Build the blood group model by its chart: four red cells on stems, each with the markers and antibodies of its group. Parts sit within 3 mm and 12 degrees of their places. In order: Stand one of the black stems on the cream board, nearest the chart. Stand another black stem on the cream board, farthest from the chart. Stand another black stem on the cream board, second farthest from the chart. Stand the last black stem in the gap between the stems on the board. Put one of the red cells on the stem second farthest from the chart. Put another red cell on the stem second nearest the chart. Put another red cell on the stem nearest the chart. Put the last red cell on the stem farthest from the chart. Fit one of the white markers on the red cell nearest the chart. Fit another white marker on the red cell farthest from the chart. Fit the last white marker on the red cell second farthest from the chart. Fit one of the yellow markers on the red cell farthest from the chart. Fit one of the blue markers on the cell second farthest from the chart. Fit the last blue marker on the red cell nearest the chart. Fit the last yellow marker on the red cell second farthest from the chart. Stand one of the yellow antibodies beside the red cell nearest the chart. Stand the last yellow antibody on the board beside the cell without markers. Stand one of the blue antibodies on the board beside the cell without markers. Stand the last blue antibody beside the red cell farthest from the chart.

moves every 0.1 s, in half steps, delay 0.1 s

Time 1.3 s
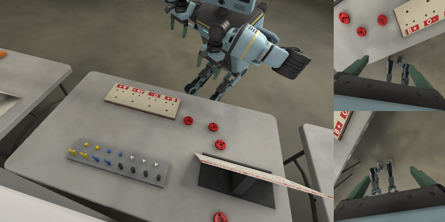C553 R527630509500600500440500580110e486590574 L561635421500600501441499581110e627592385

hold
B504500499
B514498495
B527496490
B541495486
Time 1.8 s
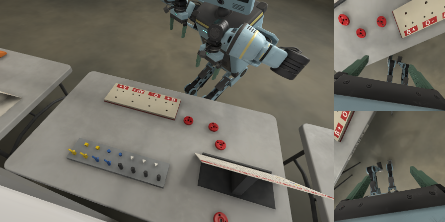C553 R522630508500600500442500581110e482590573 L555635419499600501442499582110e620592382

B551493483
B557492480
B560492479
B560492479
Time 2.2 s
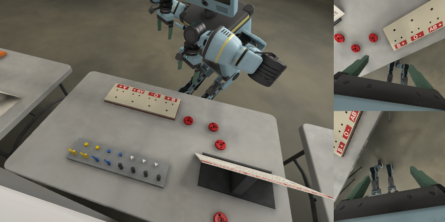C553 R502630503500600500446500584110e468590570 L531635412500600501446499584110e599592373

B557492480
B550493482
B540494485
B529496490
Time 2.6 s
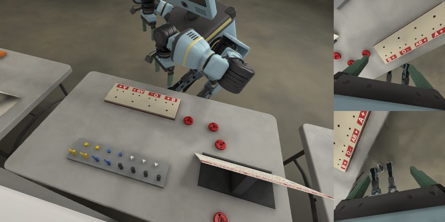C553 R479631498501600500451500587110e449590568 L502635406500600501451499587110e567592363

B515498495
hold
hold
hold
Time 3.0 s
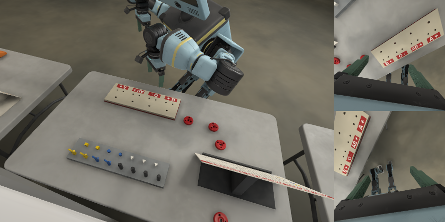C553 R474630497500600500452500588110e443590567 L496635405500600501453499588110e556592360

hold
hold
hold
hold
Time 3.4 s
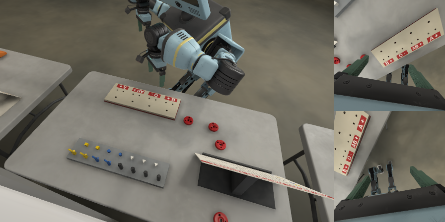C553 R475630497500600500452500588110e443590567 L496635405500600501453499588110e557592360

R493504508500500500470 L502506488500498500460
R479512518 L501514471500496500460
R463524536500496500500 L502526444500486500460
R447532552500494500500 L506534420500472500460
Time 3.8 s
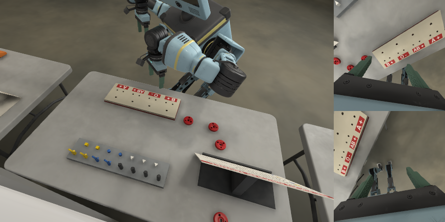C553 R471632500500600500451500587084e443591570 L497637401500600501450499587087e559594359

R434540564500492500500e520552585 L508542401500462500460
R425544572502492501500e529552590 L508544389498456499467
R422546575502492501500e535556585 L507544384498454499500
R420548576500490500500e542550577 L508544382497452501500
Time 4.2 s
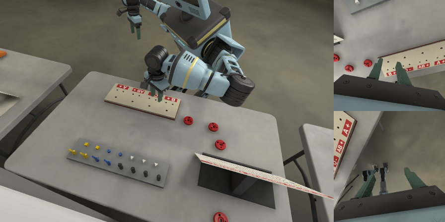C553 R457641514501600500446500584080e447603587 L498646379500600501427499568032e568601355

R422548575502490501500 L508542382499452502500
R425546574501492503500 L506540382500452500500
R429542567501492503500 L508544382498452499500e511516497
R439536557500492500500 L507542384497452501500e501508498
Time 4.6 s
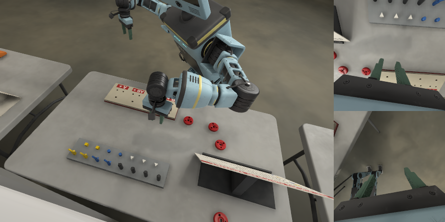C553 R440651530500600500441500580080e456613603 L499656353500600501407500537032e575607354

R456526542500496500500 L505540384497452501500
R473514525 L505542384498454499500
R486506510 L507544384498454499500
L505544386497454501500
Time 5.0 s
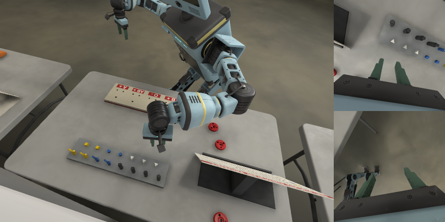C553 R431656538501600500438501579080e461616608 L501665328501600501400500503032e573610353

L503544396497462501500
L501540414497472501500
L499532445497484501500
L496524473
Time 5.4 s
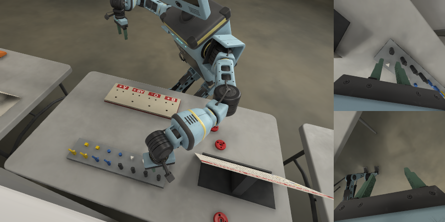C553 R431656538500600500438500579080e461616608 L503675306500600501403501476032e561615354

L497514491
hold
hold
L497498501
hold
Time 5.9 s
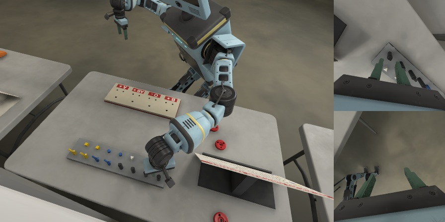C553 R431656538500600500438500579080e461616608 L502677305500600500403500476032e560616354

hold
L502518494502498501500
L503538491
L500550494
L498548499
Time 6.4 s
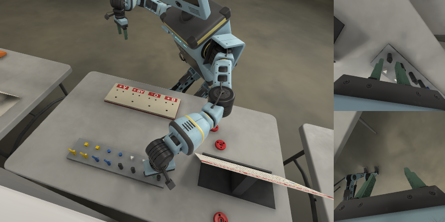C553 R431656538500600500438500579080e461616608 L503681304500600501403500475032e559618355

L500532500
L500514500499500502468
hold
hold
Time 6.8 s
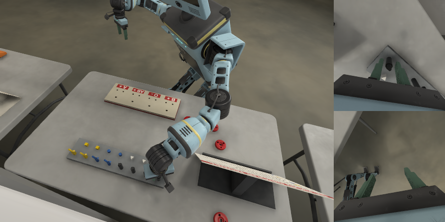C553 R431656538500600500438500579080e461616608 L502688304499600501403499475031e558622355

hold
L500496500
L500480500
L501462504
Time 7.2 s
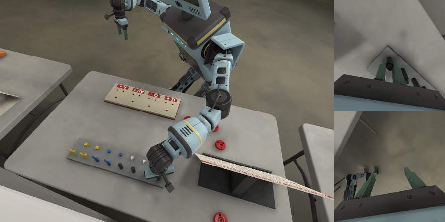C553 R431656538500600500438500579080e461616608 L502688304499600501403499475016e559621355

L502456526
L506462553e552472490
L510468577e565470490
L511470594503500499500
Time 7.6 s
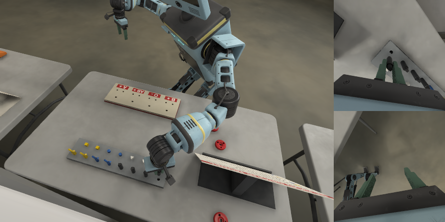C553 R431656538500600500438500579080e461616608 L503680309499600500403499475016e565617353

L511470607
L509470617
L511470626502502501500
L512470628
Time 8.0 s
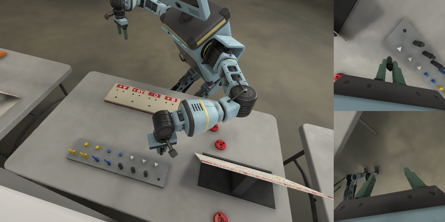C553 R431656538500600500438500579080e461617608 L505673332499600500403499475016e579613353

L512478628
L510484628e510492501
L511498630501502498500e496490501
L511512630e485492499
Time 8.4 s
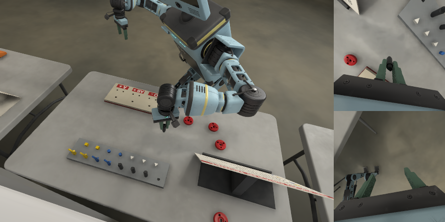C553 R431656538500600500438500579080e461617608 L508668360499600500403499476016e584612353

L510524628e471494499
L510528628
L509534619
L508540602502502501500
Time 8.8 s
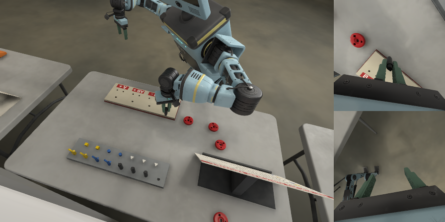C553 R431656538500600500438500579080e461616608 L511672387500600499403500477016e579611353

L504540569
L501536534
L501524511
hold
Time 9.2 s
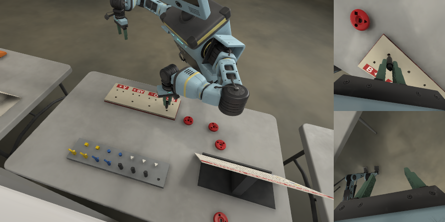C553 R431656538500600500438500579080e461616608 L512680403500600500403500477016e569613353

hold
hold
L501502498
L504504495501498498500
L504506493
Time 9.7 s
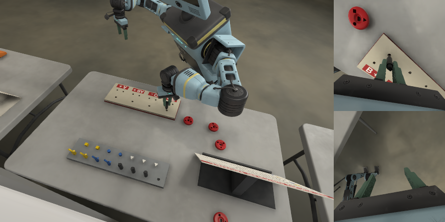C553 R431656538500600500438500579080e461616608 L512681403499600500403500478016e569614353

L502508494
L501512498
L500512500e496498501
L499512502
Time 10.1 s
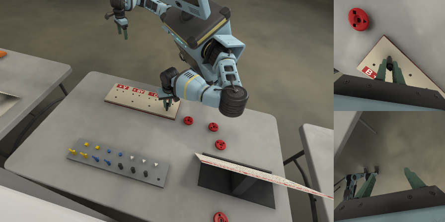C553 R431656538500600500438500579080e461616608 L513683402500600501403500477016e570615353

L499510502
L502512501
L503512499
L503512499
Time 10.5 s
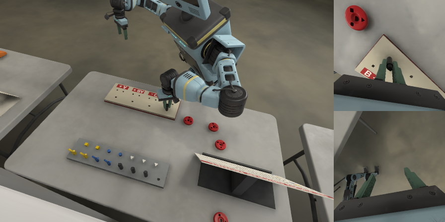C553 R431656538500600500438500579080e461616608 L512685402500600501403500477016e569615353

L503510499
L501506498
hold
hold
L500500500500500500500
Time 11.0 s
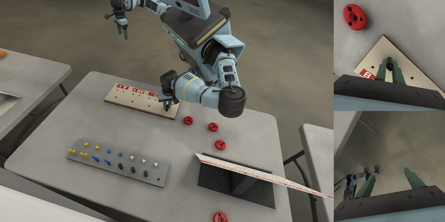C553 R431656538500600500438500579080e461616608 L512687402500600501403500477016e569616353

hold
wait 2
L500500500500500500512
hold
hold
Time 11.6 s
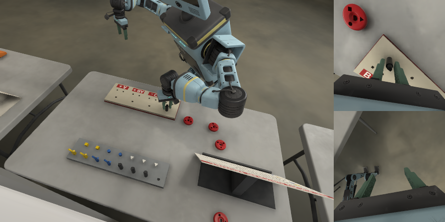C553 R431656538500600500438500579080e461616608 L512687402500600501403500477028e569616353

hold
hold
L500490500
L503480499498500499500
L502466501
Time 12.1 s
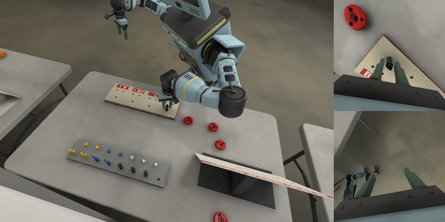C553 R431656538500600500438500579080e461616608 L512685402500600501403500477028e570615353

L500450500
L500422500
L500404500500498500500e511460504
L499420502e507462504
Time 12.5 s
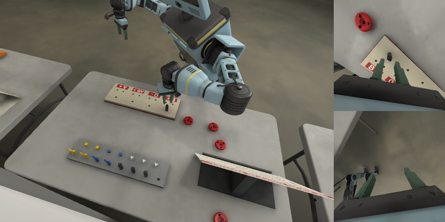C553 R431656538500600500438500579080e461616608 L513672402500600500403500477028e571611353

L499446502
L500474500
hold
hold
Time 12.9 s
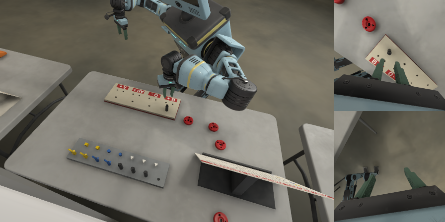C553 R431656538500600500438500579080e461616608 L513662402500600500403500476028e572605354

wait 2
B504499500
B516497501
R498502499 B532494502
B543491502
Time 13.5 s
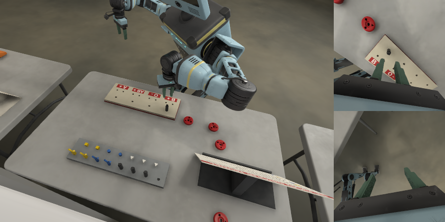C553 R429655538500600500438500579080e459616608 L511661401499600500403499476028e570605353

B544491502
B536493502
B520496501
hold
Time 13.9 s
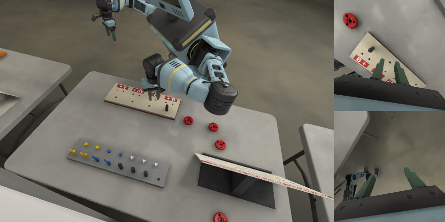C553 R410657531501600500438500578080e441616602 L493662395500600500403500475028e553605348

hold
hold
hold
hold
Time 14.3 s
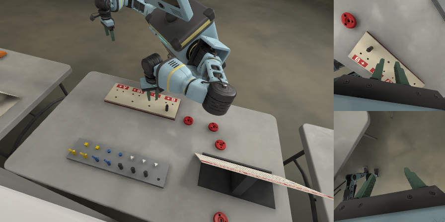C553 R410656531500600500438500578080e439616601 L493662395500600500403500475028e552605348

hold
hold
L496498488500500500504
L488496473
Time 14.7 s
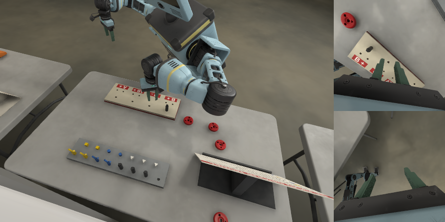C553 R410656531500600500438500578080e439616601 L492662395500600500403500475028e552605348

L479492449
L472488427
L464486406
L457488395
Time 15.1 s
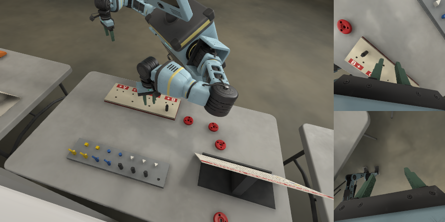C553 R410656531500600500438500578080e439616601 L488660385500600500403500475032e555607347

L455496390e494500500
L455504390e483498501
L457510391e477502501
L457518391500498500500e466506501
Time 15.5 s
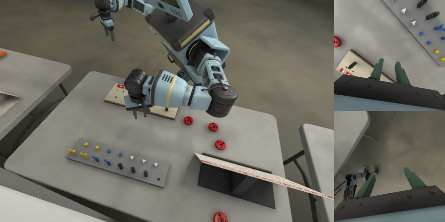C553 R410656531500600500438500578080e439616601 L477659358500600501403500475032e552608347

L457526391e457508502
L456532392e452510505
L455536394
L458540399
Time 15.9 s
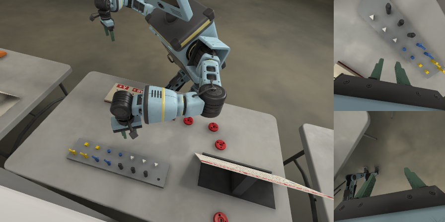C553 R410656531500600500438500578080e439616601 L469664338500600502403500474032e544609348

L462542411
L470542427
L480536453
L488526479
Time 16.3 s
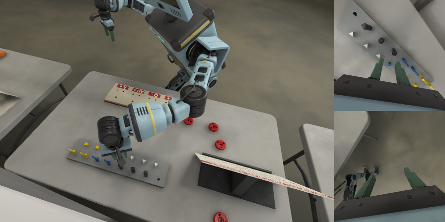C553 R409656531500600500438500578080e439617601 L461673318500600502403500474032e530614351

L494514494
hold
hold
hold
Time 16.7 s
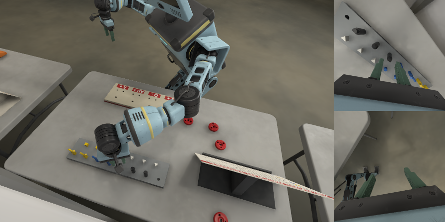C553 R410656531500600500438500578080e439617601 L460677315500600501403500474032e526616352

L500520500
L498540499
L500552500
L497550501
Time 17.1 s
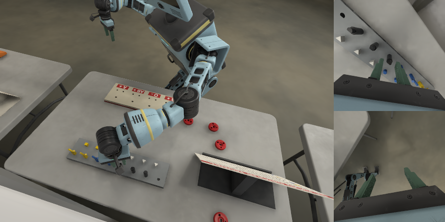C553 R410656531500600500438500578080e439617601 L459682315499600501403500474032e526618352

L499534502
L500512500500500500468
hold
L500500500
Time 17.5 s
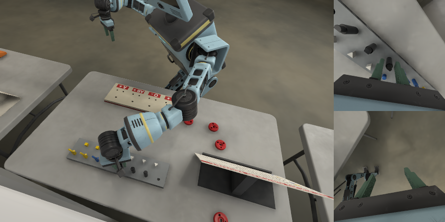C553 R410656531500600500438500578080e439617601 L459688315500600501403500474022e525622352

hold
L500498500
L500480500
L499462504
L496458526
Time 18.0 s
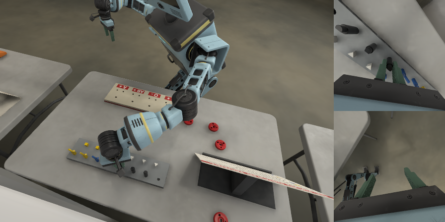C553 R409656531500600500438500578080e439617601 L459687315500600501403500474016e525621352

L489464553
L480468584500502500500e518472496
L473468607e511468499
L471470619
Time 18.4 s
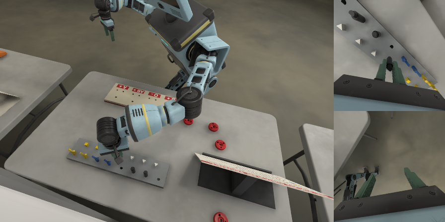C553 R410656531500600500438500578080e439616601 L457678326499600501403500475016e529616351

L471474623
L470476621
L469478623
L470480621e464480520
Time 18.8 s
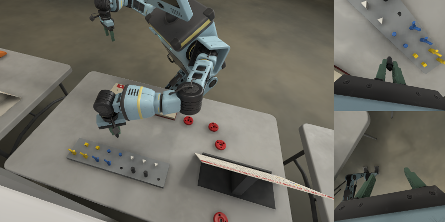C553 R410656531500600500438500578080e439616601 L451672352500600501403500475016e527611352

L473486619
L473496619500502500500
L470506621
L469514623
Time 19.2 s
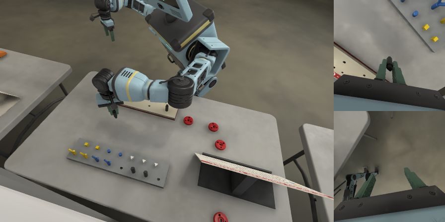C553 R410656531500600500438500578080e439617601 L444669382500600500403500476016e514608359

L471516625e434496545
L469518623e432496553
L471522619e432502557
L475526607
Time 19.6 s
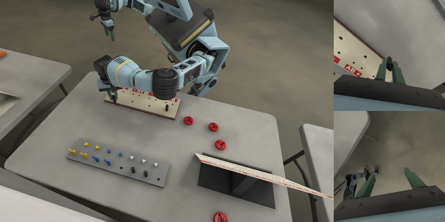C553 R409656531500600500438500578080e439616601 L438672406500600500403500476016e503607367

L479526588
L487528552499502502500
L495528521
L499516504
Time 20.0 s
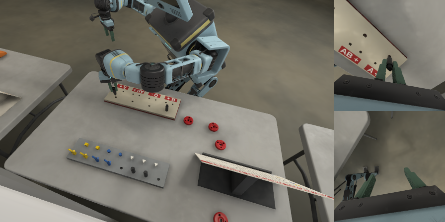C553 R409656531500600500438500578080e439616601 L434678424500600500403500476016e492610377

L500504500
hold
hold
L500502500
L500506500503500499500
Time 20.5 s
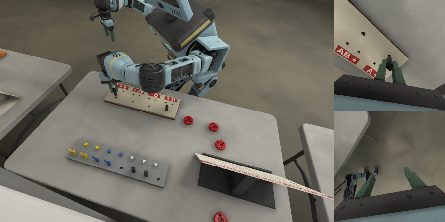C553 R410656531500600500438500578080e439616601 L434680425500600500403500477016e492611378

L498510499
L498510499
L500512500
L502512501
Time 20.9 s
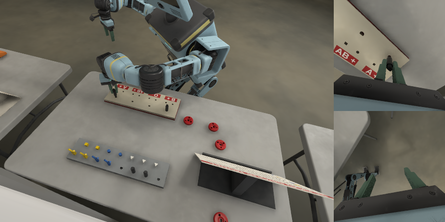C553 R410656531500600500438500578080e439616601 L433682425500600501403501476016e492612378

L500512500
L500510500
L500512500
L500512500
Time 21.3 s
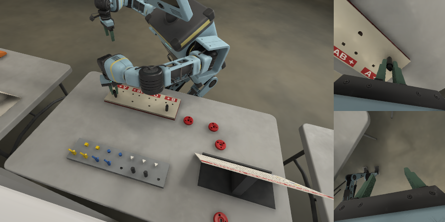C553 R410656531500600500438500578080e439616601 L433685425500600501403500476016e492614378

L500512500
L500510500
L502506501
hold
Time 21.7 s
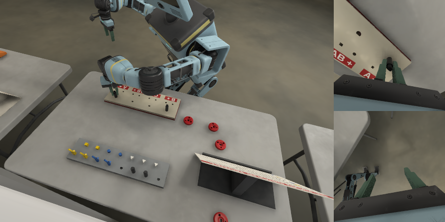C553 R410656531500600500438500578080e439616601 L433687425500600501403501476016e491615378

hold
L500500500
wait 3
L500500500500500500512
hold
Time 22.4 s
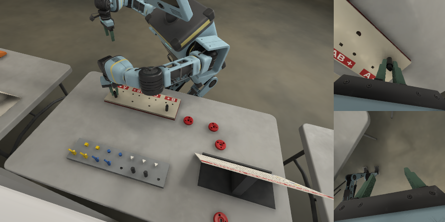C553 R410656531500600500438500578080e439616601 L433687425500600501403501476017e491615378

hold
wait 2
L500492500
L502480501
L502466501
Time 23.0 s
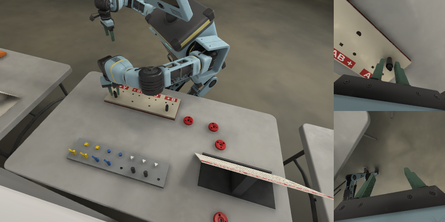C553 R410656531500600500438500578080e439616601 L433686425500600501403501476028e492615378

L501456498500500500504
L507458479
L518468453
L526474422
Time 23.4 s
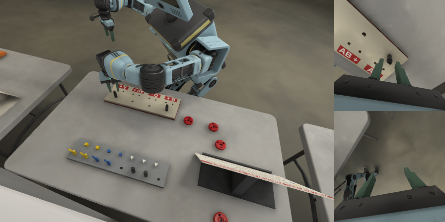C553 R409656531500600500438500578080e439616601 L434678423500600501403500477032e493611376

L534478399500498500500
L541482391
L542484387e572488448
L540486387
